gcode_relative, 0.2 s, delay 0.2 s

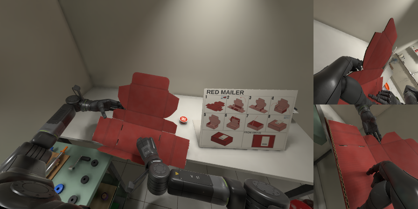R 356 214 844, 50 20 -84, 49 74 46, 67, tips 13 -12 123, 15 97 126, 6 43 74, -10 40 66, -21 39 60. L 418 407 974, -28 -95 -11, -95 26 15, 96, tips 15 12 123, 21 -111 122, 4 -106 125, -13 -107 122, -28 -104 102. Base. Head 22 38. Camera 91 36 1390, 71 30 -64, 38 -93 -1

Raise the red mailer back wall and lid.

T1 G91 G1 X1.5 Y0.5 Z-3.5 A-3.4 B5.4 C-1.0 S52.4
T1 M100 (thumb) 1.1 0.1 -0.1
T1 M100 (index) 1.2 0.5 0.3
T2 G91 G1 X-9.1 Y-0.5 Z-13.4 A4.3 B-4.6 C-3.6 S95.8
T2 M100 (index) -0.1 2.0 0.6
